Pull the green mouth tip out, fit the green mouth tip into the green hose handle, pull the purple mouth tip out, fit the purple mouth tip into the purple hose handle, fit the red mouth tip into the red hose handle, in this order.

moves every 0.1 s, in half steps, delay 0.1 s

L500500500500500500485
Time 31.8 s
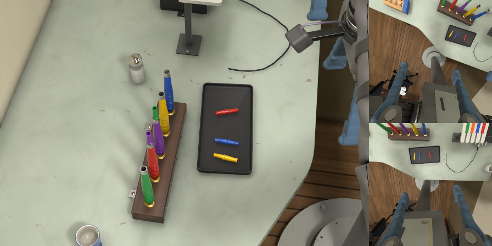C557 R549678436500600500496500600124e559631517 L552672370500600500496500600124e554637292

L479510510500498500500
L446528526500496500469
L415544541500492500500
L396554550500490500460
L390556552500490500480
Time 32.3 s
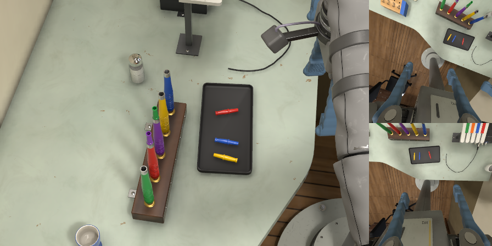C557 R549678436500600500496500600124e559631517 L543677375501600500493500600084e550638295

L387556553500490502481
L386558553500490502500
L387558553502490502482
L386558553502490502500
L386558553502490504482
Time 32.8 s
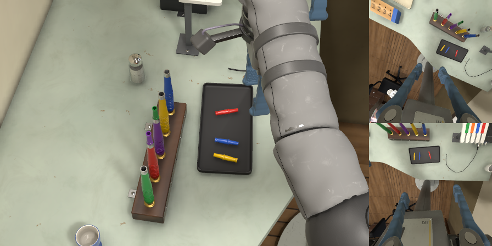C557 R549678436500600500496500600124e559631517 L520689386501600500486501599045e540643306

L386556553500490504500
L387556553500488504494e458534573
L387558553500488502500
L387562553502490502500
L392568552502490502500
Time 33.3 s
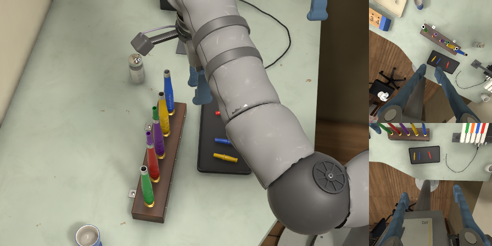C557 R549678436500600500496500600124e559631517 L496701397501600499478501598025e532649321

L398576550502490504500
L413582541500490504500
L433588531500490504500
L458572519
L479544510
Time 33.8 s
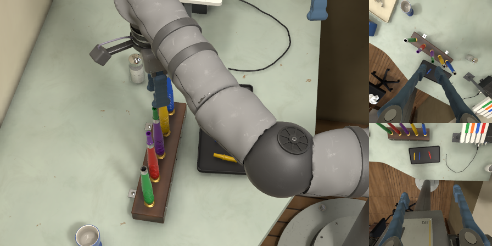C557 R549678436500600500496500600124e559631517 L478717406501600499471501596025e526657338

hold
hold
hold
L498504500
L498524498
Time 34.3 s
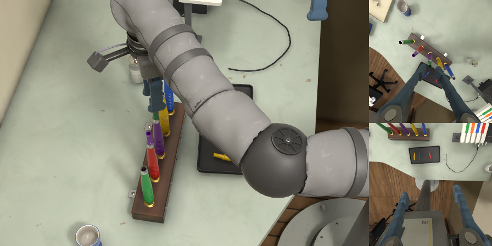C557 R549678436500600500496500600124e559631517 L476721407500600500471500596025e525661339

L498546496
L500558496
L500554498
L500536500
hold
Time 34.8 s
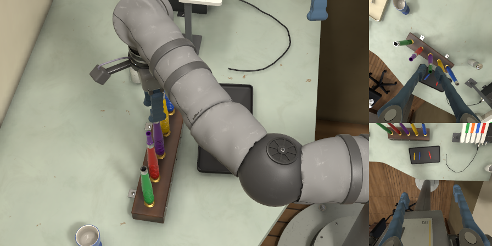C557 R549678436500600500496500600124e559631517 L476730407500600500471500596025e524665338

L500506500
L502500500500500500475
hold
L500500500
hold
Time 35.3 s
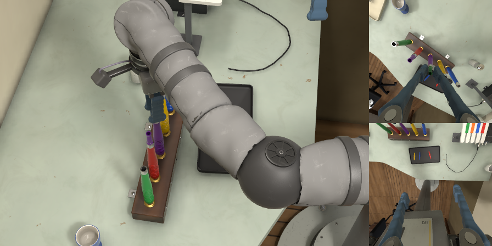C557 R549678436500600500496500600124e559631517 L476731406500600500471500596009e524667338

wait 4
L500486500e500500498
L500470500
L500450500
L498434496
L496422478
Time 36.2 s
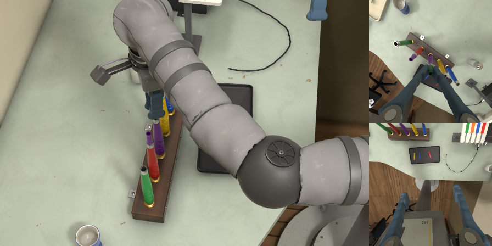C557 R549678436500600500496500600124e559631517 L476728406500600500471500596008e524666338

L492422453
L488440421
L486466395
L483492380
L483508382
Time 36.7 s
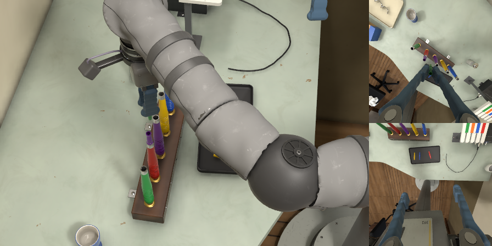C557 R549678436500600500496500600124e559631517 L474714396499600500471500596008e527657331

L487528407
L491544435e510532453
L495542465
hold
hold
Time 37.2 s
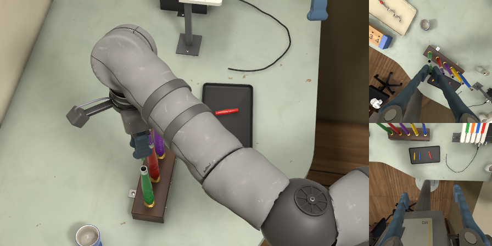C557 R549678436500600500496500600124e559631517 L472719377500600500471500596008e530660317

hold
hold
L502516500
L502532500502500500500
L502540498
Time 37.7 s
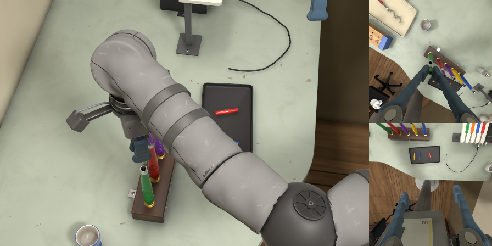C557 R549678436500600500496500600124e559631517 L472721377500600500471500596008e530661317

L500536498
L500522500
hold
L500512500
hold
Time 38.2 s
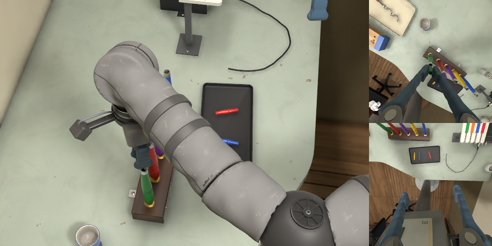C557 R549678436500600500496500600124e559631517 L472726377499600501471499596008e530664316

hold
L502496500500498502500
L500480500499498508500
L500468500499494518500
L500464500498494526500
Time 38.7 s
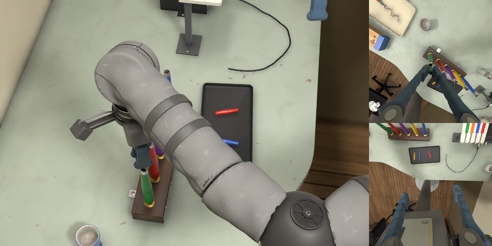C557 R549678436500600500496500600124e559631517 L472725377498600500470499595008e530664315

L500476500498494522500
L500488500499496514500
hold
hold
hold
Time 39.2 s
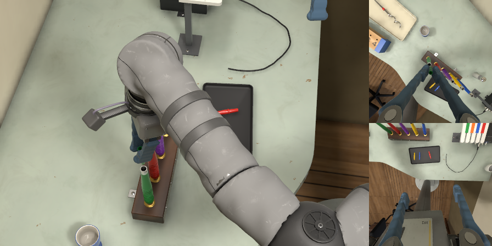C557 R549678436500600500496500600124e559631517 L472721377485599499467496594008e532662311

L500516500496500500500
L500530500494500500500
L500540500494500500500
L500536500
L500524500
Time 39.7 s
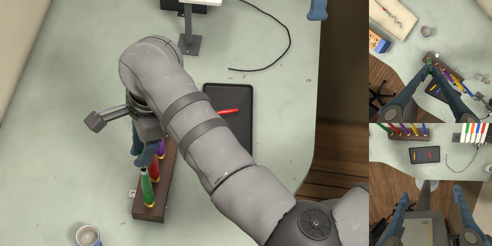C557 R549678436500600500496500600124e559631517 L472725377485599496467499594008e531663312

hold
hold
hold
L500512500
L500524500
L500534500
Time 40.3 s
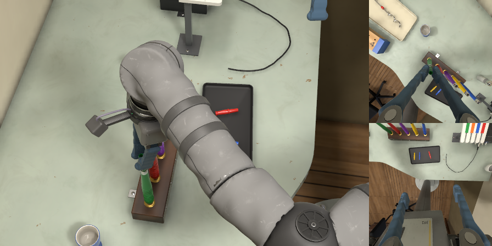C557 R549678436500600500496500600124e559631517 L472728377485599496467499594008e531665312

L500536500
L500528500
hold
hold
L500506500
L500500500
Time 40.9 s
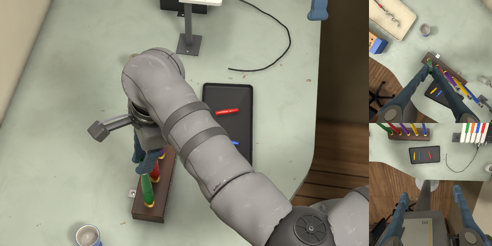C557 R549678436500600500496500600124e559631517 L471731377485599496467498594008e531667312

L500498500
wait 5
L500496500
hold
hold
L500498500500500500510
L500500500500500500517
hold
hold
hold
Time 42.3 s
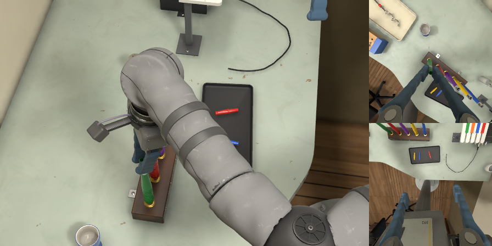C557 R549678436500600500496500600124e559631517 L471731377485599496467499594008e531667312

hold
hold
L500494500
L500464500
L502430504
L504414528500500494500e496456530
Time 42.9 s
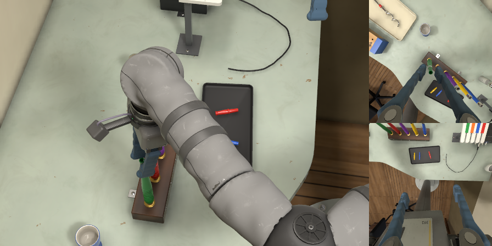C557 R549678436500600500496500600124e559631517 L471730377485599496467499594025e531666312

L510424557503500488500
L512468579503500482500
L514514583503500482500
L511548559503500482500
L505564533505500486500
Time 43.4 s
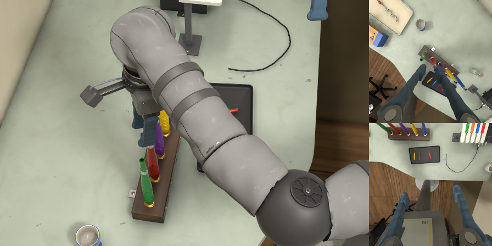C557 R549678436500600500496500600124e559631517 L473719388493600498467500594025e528660323

L501562510
L500554502502500496500
L500536500
hold
hold
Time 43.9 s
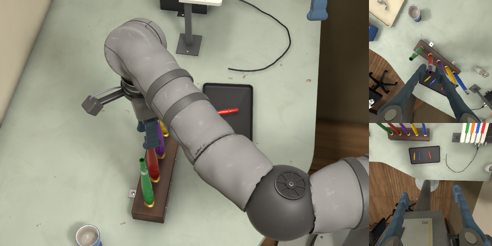C557 R549678436500600500496500600124e559631517 L474730392500600500467500594025e526667326

L500500500500500500475
hold
hold
hold
hold
L500500500
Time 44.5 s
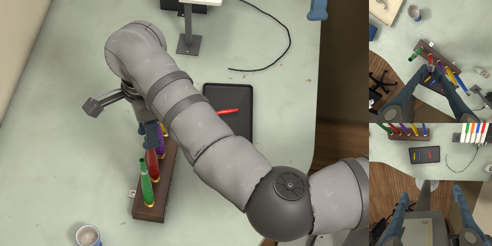C557 R549678436500600500496500600124e559631517 L474731392500600500467500594009e526667326

hold
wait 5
L500488500
L500472500
L500452500
L502438506
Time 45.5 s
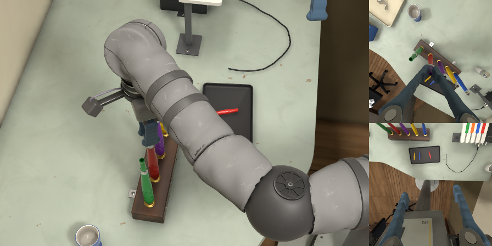C557 R549678436500600500496500600124e559631517 L474729392500600500467500594008e526667326

L505440535
L509454565
L512478581
L512496577e489506559
L510508553e493512538
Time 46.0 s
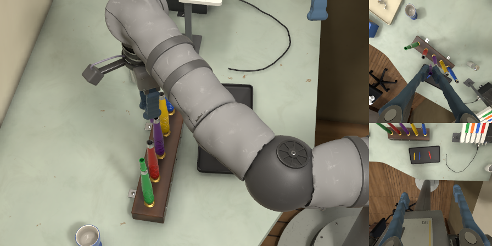C557 R549678437500600500496500600124e559631517 L475719402500600499467501594008e526660334

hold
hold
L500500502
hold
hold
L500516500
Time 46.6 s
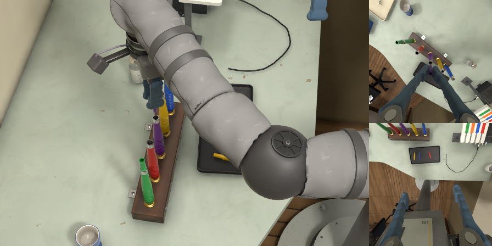C557 R549678436500600500496500600124e559631517 L476720406500600500467500594008e525661339

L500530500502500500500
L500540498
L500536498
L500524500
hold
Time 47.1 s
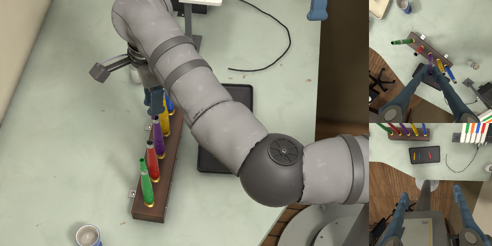C557 R549678436500600500496500600124e559631517 L476726406500600501467499594008e524664338

hold
hold
L500492500500496496500
L500476500503490490500
L500464500507482483500
L502462502510476477500
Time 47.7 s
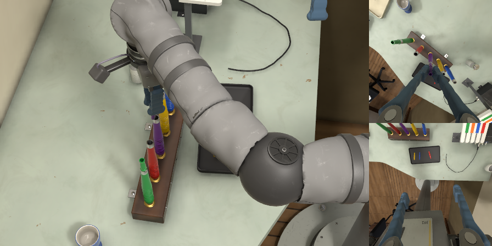C557 R549678436500600500496500600124e559631517 L476725406502600501465500594008e524664338

L500476502510480481500
hold
hold
hold
hold
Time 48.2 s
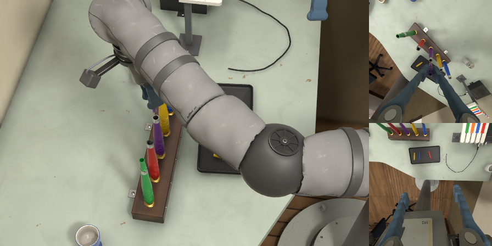C557 R549678436500600500496500600124e559631517 L476720407512599507454499589008e524663340

L502510498498500496500
L502518498498500494500
L502524500499500492500
L500524500
L500524500
L500526500
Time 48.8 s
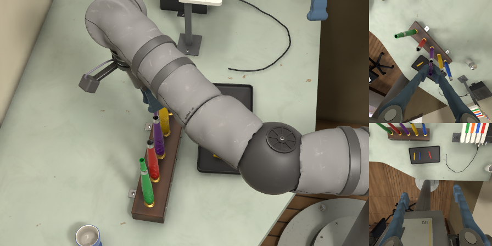C557 R549678436500600500496500600124e559631517 L477723407516599506454502589008e524664342

L500520500
hold
hold
hold
L500512500
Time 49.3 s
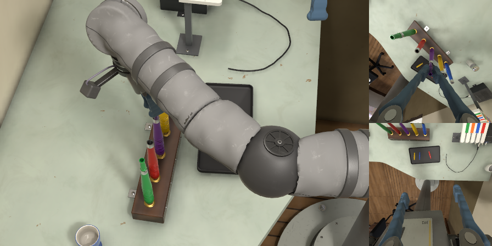C557 R549678436500600500496500600124e559631517 L477727407516598506454502589008e524666342

L500522500
L500532500
L500536500
L500528500
hold
